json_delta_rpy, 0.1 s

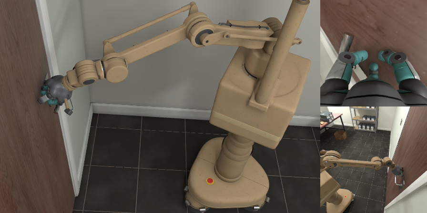R 711 618 1145, 68 31 -67, 61 28 74, 27, tips 0 -26 119, 20 12 119, -20 12 119. Camera -27 1344 2272, 23 -61 -76, -90 -43 7

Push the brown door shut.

{"arm": {"position": {"x": -1.7, "y": -1.4, "z": 2.8}, "grip": 0.29, "middle": {"middle_x": -1.0, "middle_y": 0.5, "middle_z": 0.8}}}
